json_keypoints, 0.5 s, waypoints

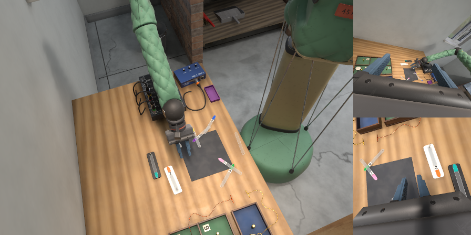R 573 -508 895, 48 31 -82, 55 -83 1, 26. L 737 -25 1432, 7 -94 -32, -94 -17 29, 110. Camera 1013 -343 1896, -51 -21 -83, -27 96 -8
{"right": {"points": [515.0, -545.6, 993.2, 560.0, -488.9, 894.8, 585.4, -527.1, 895.0]}, "left": {"points": [728.1, 88.7, 1470.7, 675.6, -35.7, 1450.9, 798.2, -13.5, 1413.7]}}

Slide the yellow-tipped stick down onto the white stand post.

{"right": {"points": [393.1, -526.0, 970.6, 438.1, -472.6, 870.3, 461.4, -512.1, 870.2]}, "left": {"points": [728.5, 88.8, 1470.3, 676.0, -35.7, 1450.5, 798.7, -13.5, 1413.4]}}
